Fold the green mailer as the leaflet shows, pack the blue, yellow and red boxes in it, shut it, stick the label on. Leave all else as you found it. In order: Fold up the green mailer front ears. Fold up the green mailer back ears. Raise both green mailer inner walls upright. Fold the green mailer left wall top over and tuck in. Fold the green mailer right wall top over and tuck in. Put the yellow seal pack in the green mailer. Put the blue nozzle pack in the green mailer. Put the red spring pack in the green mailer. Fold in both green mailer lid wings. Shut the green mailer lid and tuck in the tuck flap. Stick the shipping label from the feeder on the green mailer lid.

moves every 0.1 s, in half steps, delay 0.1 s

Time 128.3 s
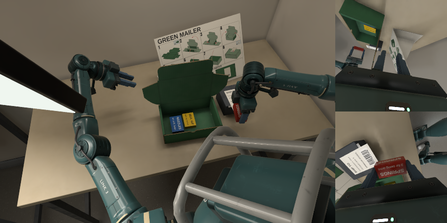C555 R559681377500600500503500400074e630632354 L458661406571567523468502595030e437643323

R435506561501484502500
R458506542501490502500
R485502517
hold
hold
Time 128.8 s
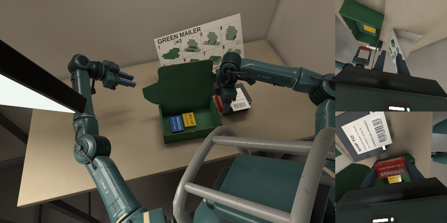C555 R545682389500600500514500401074e615632360 L458661406571567523468502595030e437643323

R463504495
R424506490
R405508485
R412512486
R444538491
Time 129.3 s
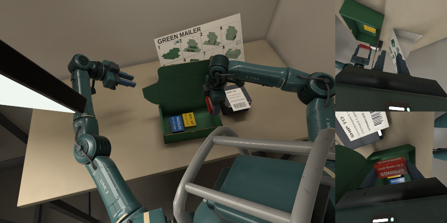C555 R533683387500600500514500401074e604632363 L458661406571567523468502595030e437643323

R480566499
R501582502
R503584501
R500570500
R500556500
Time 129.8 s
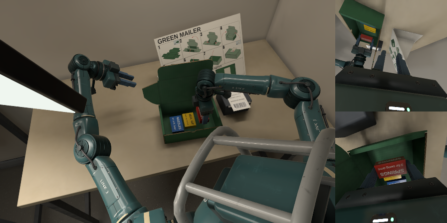C555 R526699386500600500514500401074e598640364 L458661406571567523468502595030e437643323

R500540500
R500532500e500506500
R500516500e500502500
hold
hold
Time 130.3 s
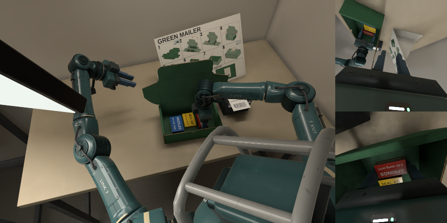C555 R526710386500600500514500401074e598644365 L458661406571567523468502595030e437642323

hold
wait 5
R500500500500498500513
hold
hold
hold
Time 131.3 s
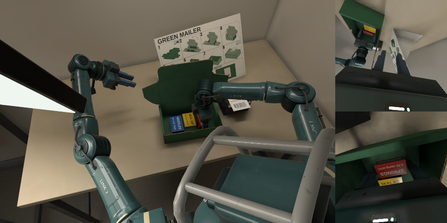C555 R526710386500600500515500401087e598644365 L458661406571567523468502595030e437642323

R500498500
hold
hold
R500506500500500500503
R500516500
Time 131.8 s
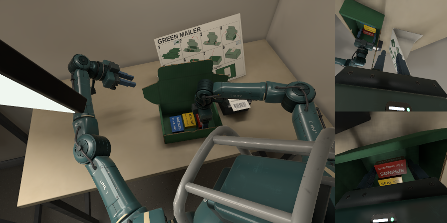C555 R526709386500600500515500401087e598644365 L458661406571567523468502595030e437642323

R500522500
R500522500
R500522500
hold
hold
L524512504501500494512
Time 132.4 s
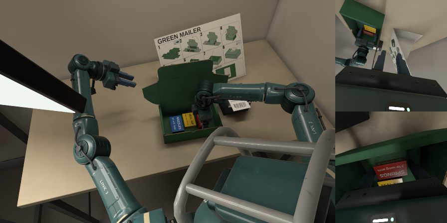C555 R526711386500600500515500401090e598645365 L458661406571567523468501595030e437642323

L547520503503500486524
L554524498504504481500e477544479
L548518490507508478519e479542483
L539510475507514474500
L534502464508518468500
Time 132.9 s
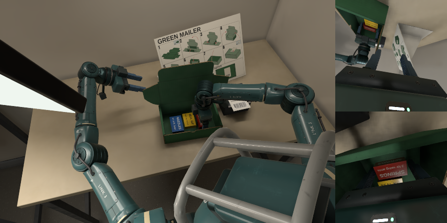C555 R526711386500600500515500401090e598646365 L468665405579557523471502596059e433651320

L541502464508518468500
L551500472506516472500
L561500484502512482500
L567500493501506490488
L566500507
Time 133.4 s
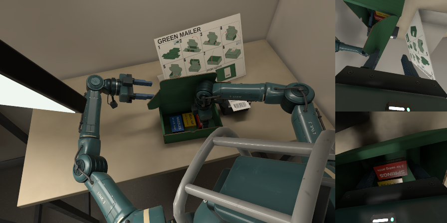C555 R526711386500600500515500401090e598645365 L478665396592536514485501599060e430662316

L559502517500500500477
R500522500500500500500 L544502519
L531502518500500500479
R500522500 L521502515
L518502510
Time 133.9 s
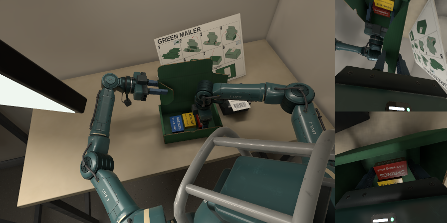C555 R526711386500600500515500401090e598645365 L491665399593534512486501599024e435664319

L510502505
hold
hold
L500504504497498499491
hold
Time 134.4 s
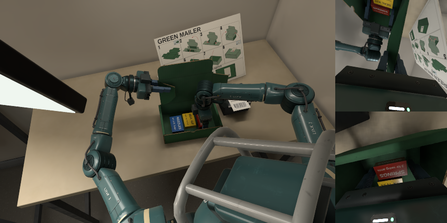C555 R526711386500600500515500401090e598645365 L494665399593534512486501599018e436664320

L499502503500500500500
L499502503
hold
hold
L499502503500500500495
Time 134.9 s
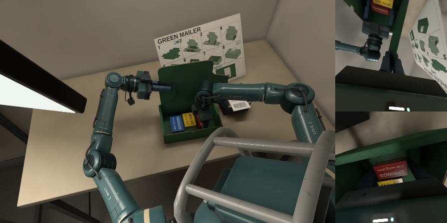C555 R526711386500600500515500401090e598645365 L494665400593534512486501599009e436664320

L499502503500500500495
hold
hold
R500514500
R499478498
R500434496
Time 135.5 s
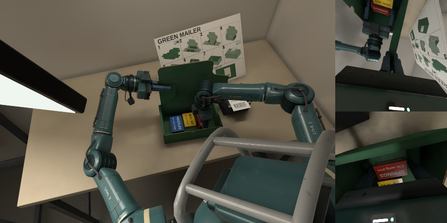C555 R526711386500600500515500401090e598645365 L494665400593534512487501599008e436664320

R501398494
R504394495501500502493
R518408498500502507500
R535430503499504513479e553470490
R559454510498506523500e589488483
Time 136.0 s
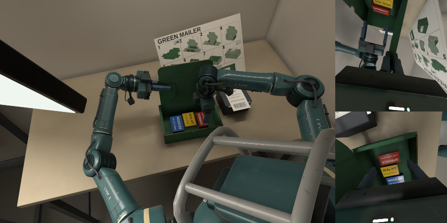C555 R527689385498600500515501401083e601635364 L494665400593534512486501599008e436664320

R571468514498506530480
R578478514496508531500
R578478514496508531481
R578476514497508533500
R577474516497508533485
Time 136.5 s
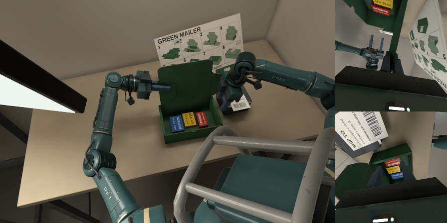C555 R545680388473596499508501400045e627637356 L494665400593534512486501599008e436664320

R567476526497508533500
R549480539497508533500
R526484559497508535500
R508484578497508535500
R496484589497508535500
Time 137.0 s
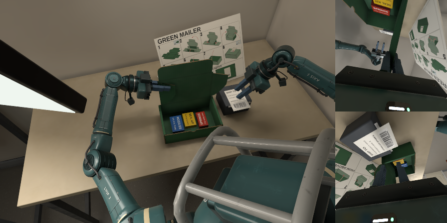C555 R561673397445583501500501400030e644643345 L494665400593534512486501599008e436664320

R491480589498508534500
R486460578499506524500
R484442560499504513500
R487454535e469476518
R496482512501502502500
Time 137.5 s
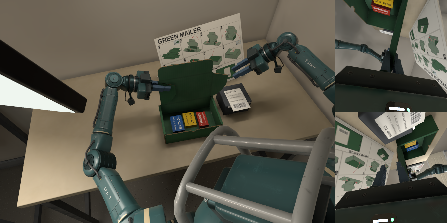C555 R559665418426567503494498400030e635645352 L494665400593534512486501599008e436664320

hold
hold
hold
hold
R475512502500496507512
R451520501500492514524
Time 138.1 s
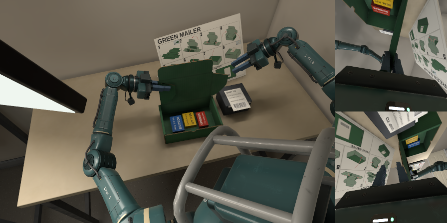C555 R558662419426567504493498400030e634643353 L494665400593534512486501599008e436664320

R446522494500490519500
R457516485500488522518
R469510467499484527500
R475504454499480532500
R470500450497480533500
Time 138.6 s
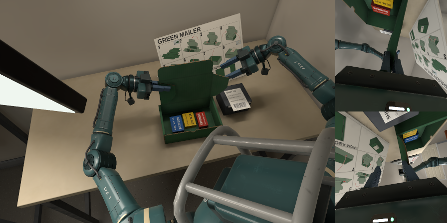C555 R547667416415553496503498400059e631651355 L494665400593534512487501599008e436664320

R458500453497482528500
R448500460498488518500
R444500469498494508488
R446500483
R446500494500500500475
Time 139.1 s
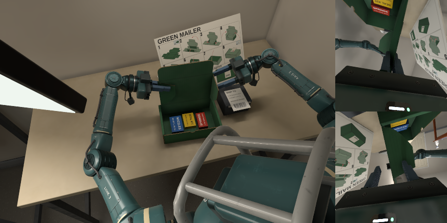C555 R537667406407534484516498401058e631659354 L494665400593534511488501599008e437664320

R454500503
R467500505500500500478
R476500504
R479500501
hold
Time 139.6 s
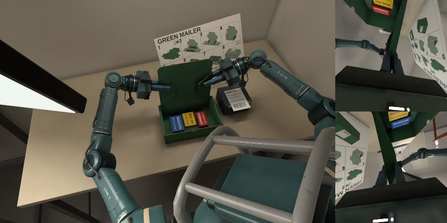C555 R527667406407534483517498401018e624659357 L494665400593534513486501599008e436664320

hold
hold
R499500503502502499491
hold
R501500502500500500500
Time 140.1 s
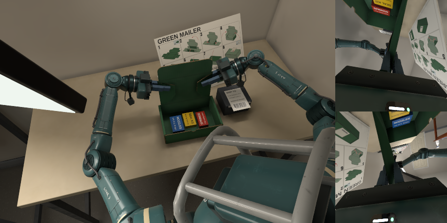C555 R525667406407534484516499401011e624659357 L494665400593534512486501599008e436664320

R500500500
hold
R500500500500500500495
R500500500500500500495
R500500500503502501500 L500502500501498502500
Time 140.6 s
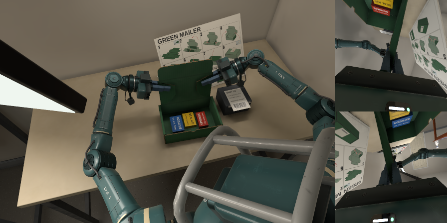C555 R525667406408534483517498402008e623659358 L494665400593534512487501599008e436664320

R501502487514502503500 L502504489514498503500
R504504476527502504500e538500482 L504506476527498504500
R504506469533502507500e545504478 L504508469532498505500e459524455
R505508471535502506500e541510476 L504508469534498504500
R505510471535502506500 L504510469535498506500
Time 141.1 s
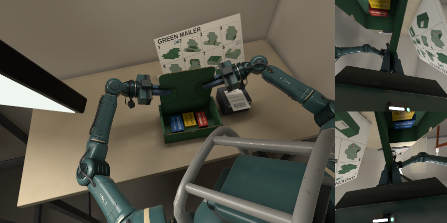C555 R526667401406534490517518403008e629659355 L495665395592534519487482597008e431667315

R505512471535502506500 L504512469535498506500
R504514473533502507500 L503514472534498504500
R504516473533502507500 L503516472534500504500
R505518475533500507500 L501518473534500504500
R504518476533500507500 L503520475534498504500
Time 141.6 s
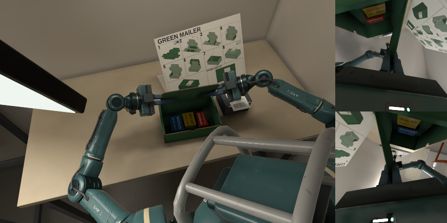C555 R527670393405531501515549414008e638663348 L496668387591530529488452587008e424674304

R504520476533500507500 L503522475534498504500
R505522478533502507500 L501524476534500504500
R503522479532502508500 L502524477534500504500
R504524481532500508500 L500526478533500503500
R504524483532500508500 L501526480533500503500
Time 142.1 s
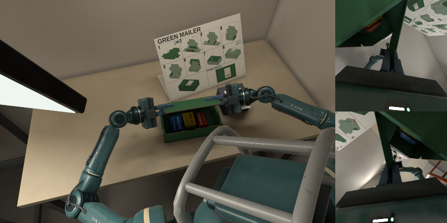C555 R528675387403524510512574434008e644668342 L497674380589524538491426567008e421682293

R504522483529500508510 L500526481531500504500
R503514491518500505500 L500516488520498501500
R502504496507500503500
R503496501
R507494500 L499502498
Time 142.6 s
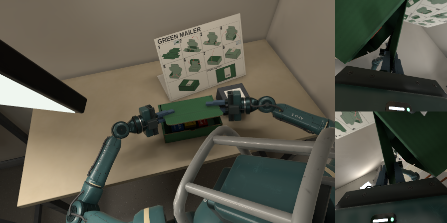C555 R529679384403519513509585448018e646673337 L497678377589518543492415552008e421687286

R529492498
R553490494
R567488490
R566484491500498500497
R547480491505492492500
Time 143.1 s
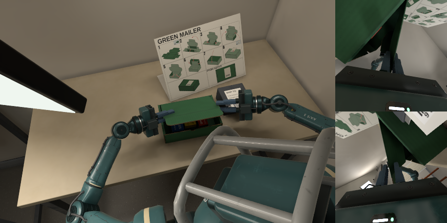C555 R540677382403519514509585448017e653671331 L497678377589518543492415552008e421688286

R526476495509486485495
R511472498510482479500
R505470497511480474500
R502468496513478472500e481476536
R501468497513478472490e476474540 Le497494502
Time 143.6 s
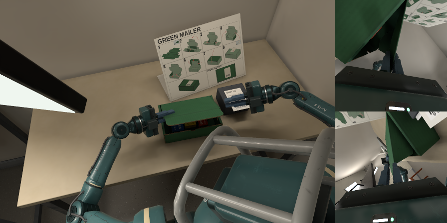C555 R546669381406534502530585458010e654665331 L497678377589518543493415552008e421687286

R499472498513478472500
R495472496513478472500
R481474493513478472500
R464478488513480475500
R436486479511480476500
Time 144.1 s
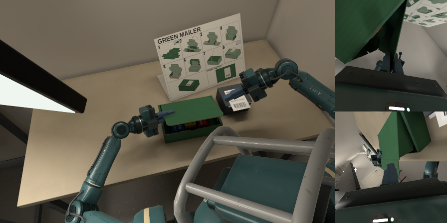C555 R543662380418557489558578477000e646659343 L497678377589518543493415552008e421687286

R416496473510482479500
R405500471512482478500
R404500469512482478500
R402498470512482478500e396460546
R406500468510482479500e395456537
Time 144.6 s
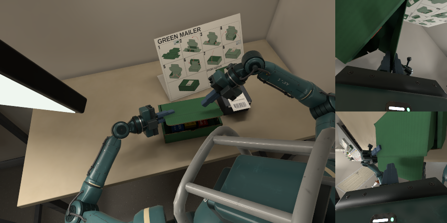C555 R520660372434573482575566496000e624653358 L497678377589518542493415552008e421687286

R423502459510486482500
R442506452507488486500
R471504466
R490502488501498497500
hold
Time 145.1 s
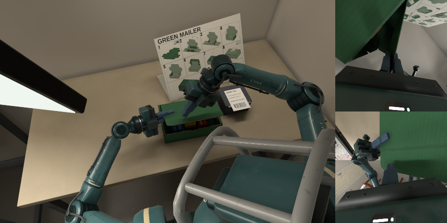C555 R505661363446582481583556508000e604645364 L497678377589518542493415552008e421687286

hold
R505518490504504502500
R511536481507508503500
R512544478512518504500
R506542480516526506500
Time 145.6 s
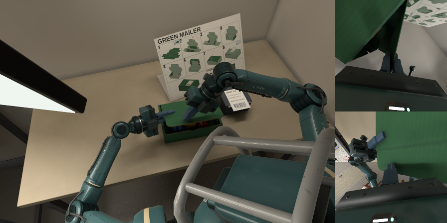C555 R506666361445582486582556506000e606646364 L497678377589519542493415552008e421687286

R503544479519528507500
R503544479519528507500 L498496504
R500542488516528506500
R497542499515528509500
R495542510515528509500
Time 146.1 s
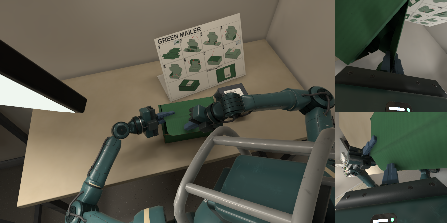C555 R507675357439578516578562495000e613648362 L497679376589519542494414551008e421687286

R495540518515528509500
R493536526517528511500
R495532532517526511500
R500530540515524509500
R507530543513522508500 L502498499501500497500
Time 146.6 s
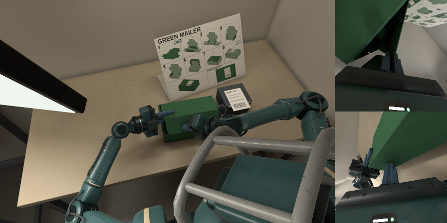C555 R506683363438566543569571489000e611655362 L497679377588519543493415552008e421687286

R507528529508514505500 L501506494509502499500
R503522512 L503516486520504501500
R502516499 L504522483524504501500
R503510493 L505524485523502502500
R508490483499500498500 L503516491516502502500
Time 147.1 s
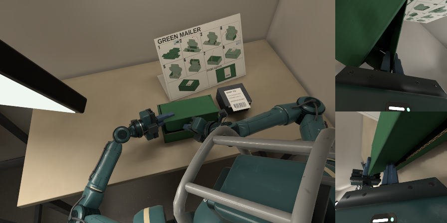C555 R507689366440562550566574487000e611660361 L497681376588514545494408539008e422690283

R512468478498496497500 L503508493
R521448499493488493500
R529436522486480490500
R531432537483478489500
R526440540485478491500
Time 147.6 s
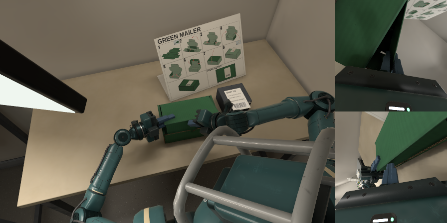C555 R512677366439569539571570489000e617653361 L497683375588513545496407535008e422692281

R510478548490486495500
R496518553
R494540535
R497538514 L500502500499500498510
R498524501 L498500501
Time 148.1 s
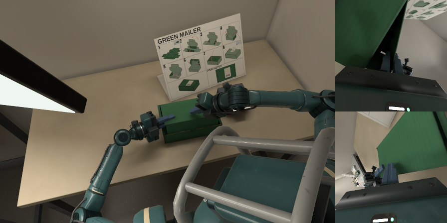C555 R514677377438573530574567490000e621650359 L497683375588513545496407535008e422692281

L497498499499500498508
hold
L493494497
L476492489
L459492481
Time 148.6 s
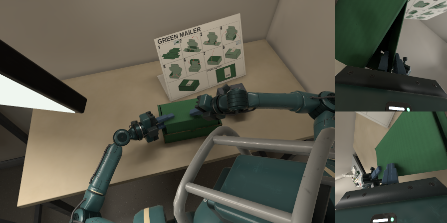C555 R513679377438573530574567491000e622652359 L496682374588513545495407536016e422692281

L450492475
L449492473502502499503
L449492473
R502504499e504492500 L453494476500500500500
R502516496e506498498 L471496485
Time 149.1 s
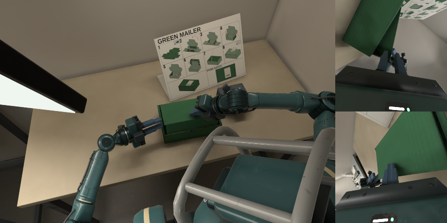C555 R513679377438573530574567491000e622652359 L483680368589512545495407535019e418690272

R502528492e503510498
R503536491
R502538492
R501536494
R501534497
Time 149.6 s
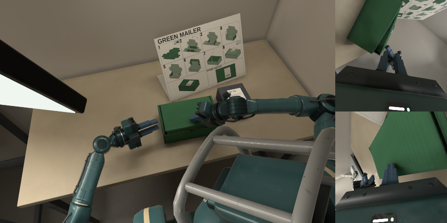C555 R514687375438573530574567490000e623654359 L481680367588512545495407535019e417688270

R501530497
R501522497
R500512500
R500506500
hold
